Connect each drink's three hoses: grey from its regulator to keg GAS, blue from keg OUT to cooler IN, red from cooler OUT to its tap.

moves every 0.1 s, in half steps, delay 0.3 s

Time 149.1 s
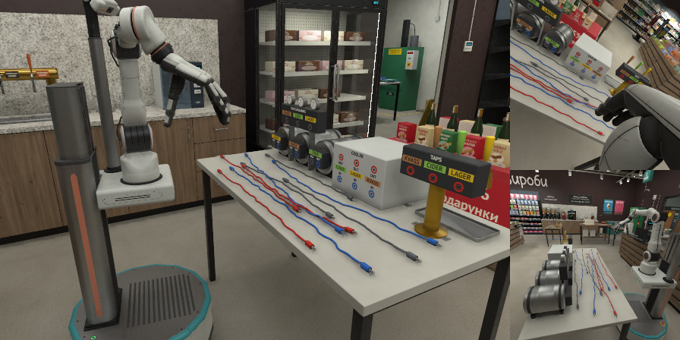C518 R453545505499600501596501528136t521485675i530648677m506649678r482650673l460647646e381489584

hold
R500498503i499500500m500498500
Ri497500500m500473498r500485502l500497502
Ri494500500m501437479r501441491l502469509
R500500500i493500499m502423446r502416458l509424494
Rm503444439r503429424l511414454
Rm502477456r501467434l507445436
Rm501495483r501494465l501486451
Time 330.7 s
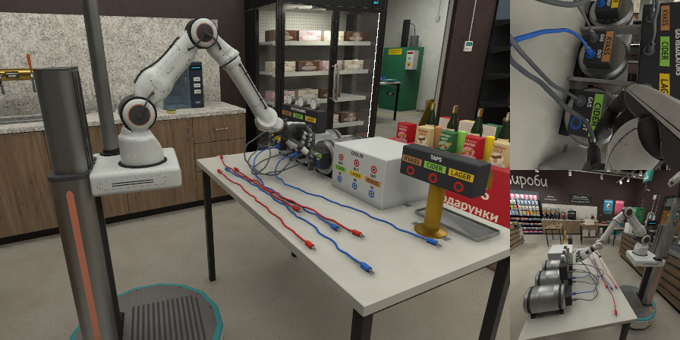C518 R561603626577562487516501599002t524550654i526582657m509564589r485561579l469560572e449479574

R472432553503462503500
R471430552501462502500
R472432553501462502500
R478434554501462502500
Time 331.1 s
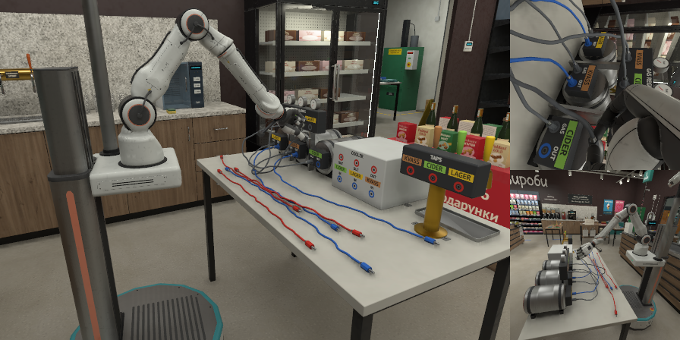C518 R555589638578562508489501599002t524550654i526582657m509564589r485561579l469560572e442473571

R485444550501464502500
R507468539501474502500
R525496526501486502500
R522504513
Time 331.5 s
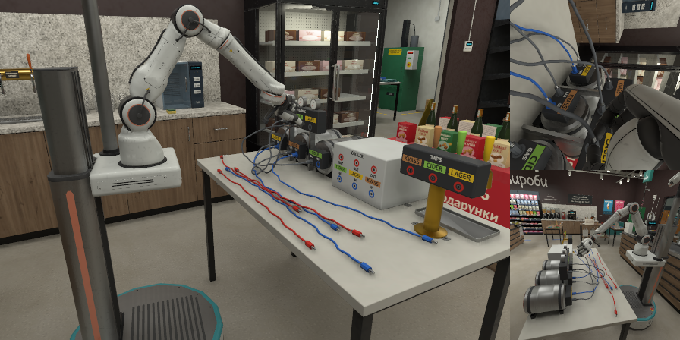C518 R550577650574562527465501594002t524550654i526582657m509564589r485561579l469560572e440472570

hold
R499494498
hold
hold
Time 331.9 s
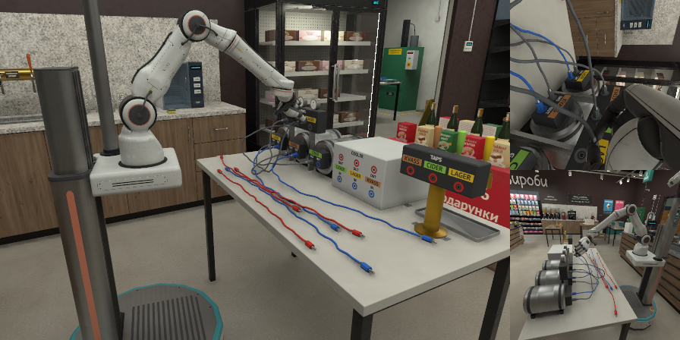C518 R553576655570563533457500590002t524550654i526582657m509564589r485561579l469560572e445475571

R506518500498496504500
R512538505498494507500
R519542510498496507500
R522528510498498504500
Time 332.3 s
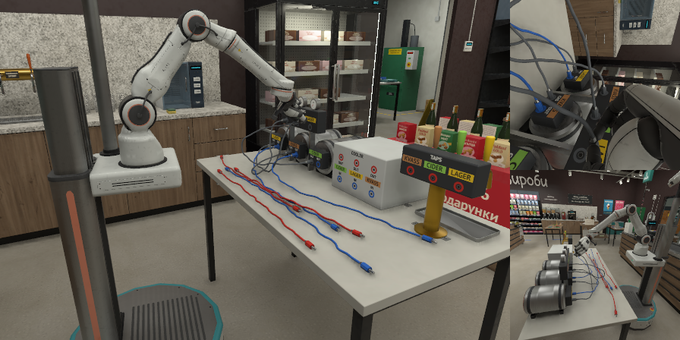C518 R554577655570563534456500590002t524550654i526582657m509564589r485561579l469560572e446476572

R512510505
R503502500
R499496498500500500500
Rt504525486i505475484m500500499
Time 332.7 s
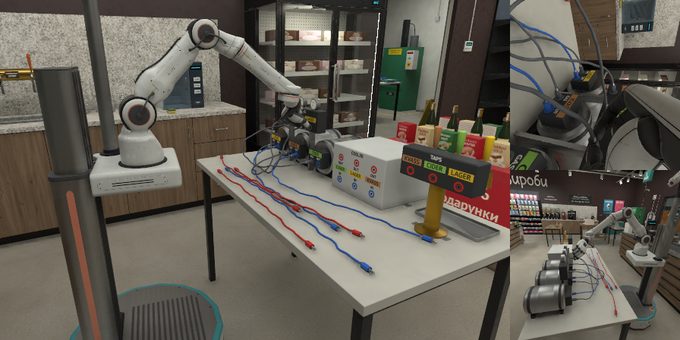C518 R558585658566567534454500589002t524550654i526582657m509564589r485561579l469560572e453482574

Rt503521489i504479487m500501497r500502498l500501498
Rt502517492i503483490r500501497
R499498498t502512494i502486493r500501498l500500499
R503498500502498499500m500500501r500500501l501499501
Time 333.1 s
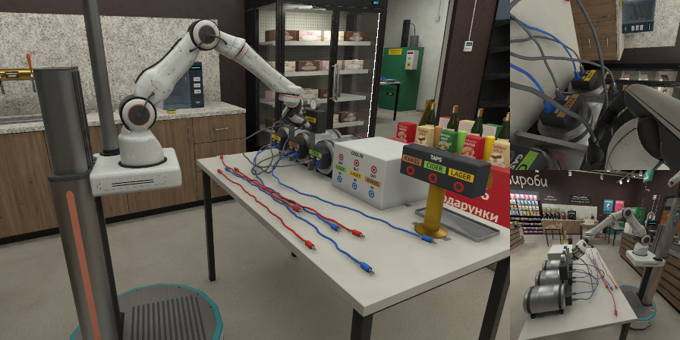C518 R558584658566567534454500589002t525550654i526582657m509565588r485562579l468560571e453483574

R506498500
R506498500t502514493i503485492m500499502l501499502
R504496502t502513494i502487493r500499501
R504496502m500499501
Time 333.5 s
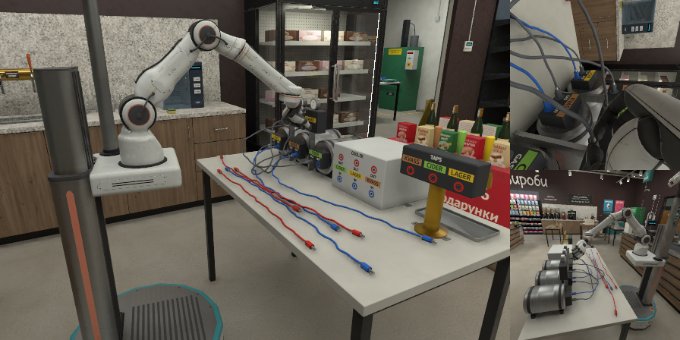C518 R559585658566566535453500588002t525550654i526582657m509565587r486562578l468560571e453483574

hold
Rt502516493i502484491m500500501
Rt502514493i503485491
Rt502518491i503483490
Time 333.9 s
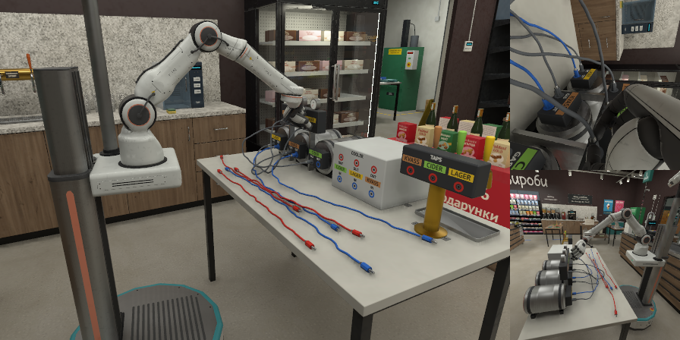C518 R560585659566566535453500588002t525549654i526582657m509564588r486561579l468559572e454484575

Rt503522489i505479487
R502496499t502519491i504481489
R506496500t503522489i505479487
R511496504t503525487i505476485
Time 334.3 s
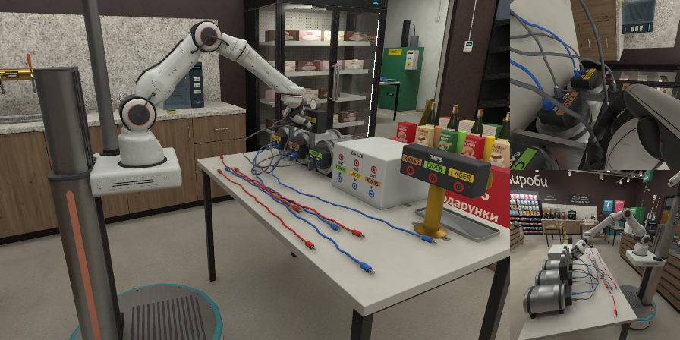C518 R560585659566566535453500588002t525549654i526581657m509564589r486561579l468559572e454484575

R515498505t503528485i506474483
R521498509t503529484i506473482
R519498507t503529483
R515496505
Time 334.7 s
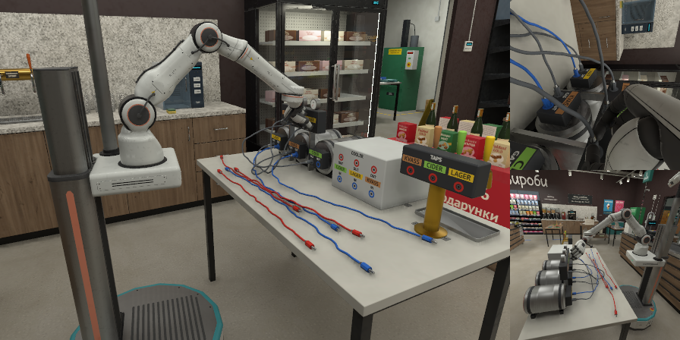C518 R562584659566566535453500588002t526549654i526581657m509564589r486561579l468559572e455485575

R508496501t500522489i504479488
Rt499508497i501492497
Rt499500500i499500500
Rt499499500i499501500
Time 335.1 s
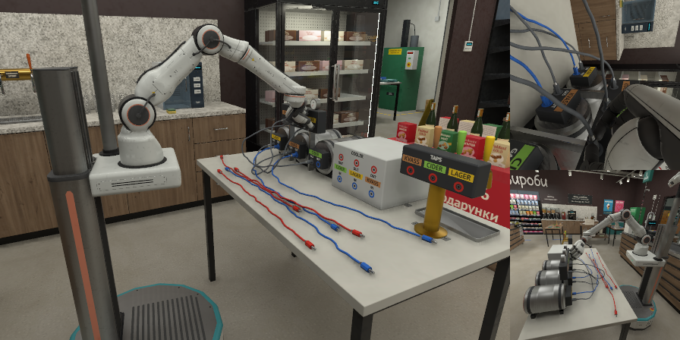C518 R562585660566566535453500588002t528549654i526581656m509564589r486561579l468559572e456486576

Rt500498500i500502500
Rt500497500i500502500
Rt500495500i499504500
Ri500504500
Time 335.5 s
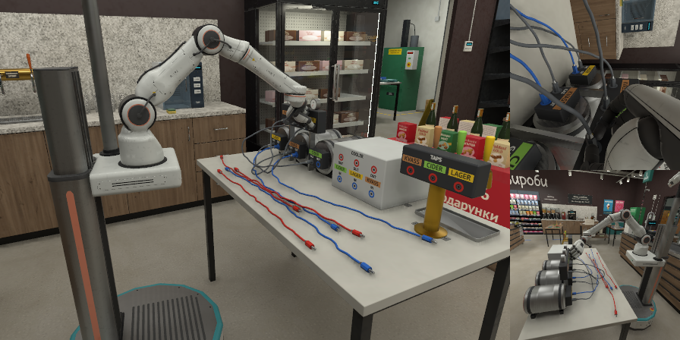C518 R564584661566566535453500588004t527548654i526583656m509564589r486561579l468559572e456487576

Rt500499500
Ri500501500
R495498497i500499500
R482502492500502497500
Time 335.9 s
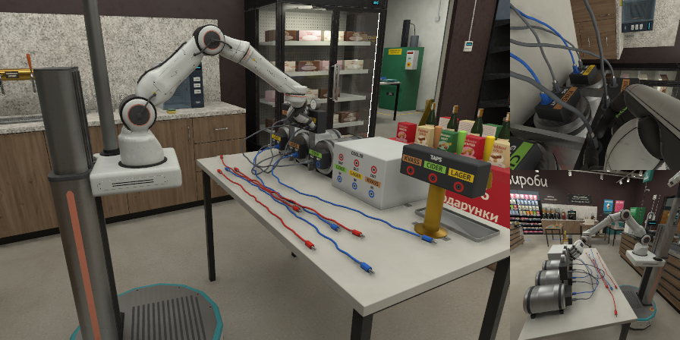C518 R564584660566566535453500588011t527544654i525587656m509564589r486561579l468559572e456487576

R470504486502504496500t497503500i500498500m500498517r500496515l502496513
R462504483503506495500t497505500i500495500
R464506483502506496500
R477506488t499503500i500495500r500500503
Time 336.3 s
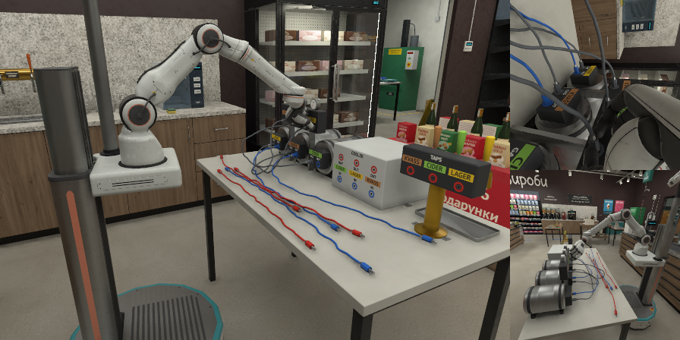C518 R561585659568565535454500589008t527545654i525586656m509563592r486559582l469558574e454484575

Rt500503500i501495500
R499500498500500500500i501495500
Rt500503500i500495500
R499496498t500504500i500495500
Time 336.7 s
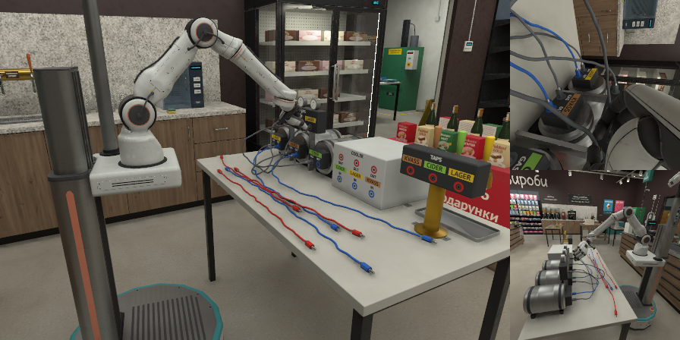C518 R556586657570563533457500590001t524550654i526581657m509562605r486557594l470555585e451481574

R499494498i500495500
R500492497t500505500i500499500
Rt501511494i502488493m500500498r500500498l500500498
R506494500t503523487i505478485m500499495r500500496l501500496
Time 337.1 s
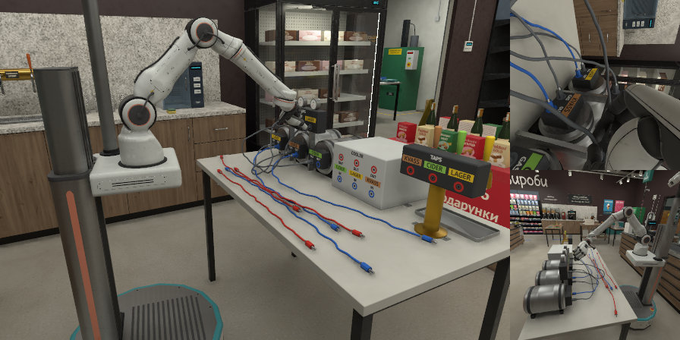C518 R556586657570563533457500590000t524552655i526577658m509562606r486557594l470555585e451481574

R511494504t505530481i507470478r500500496
R515494505m500500495r500500496l501501496
R519492507t504529483i506473481m500500495r500500496l501501496
R521490509t503525487i505476485r500500496
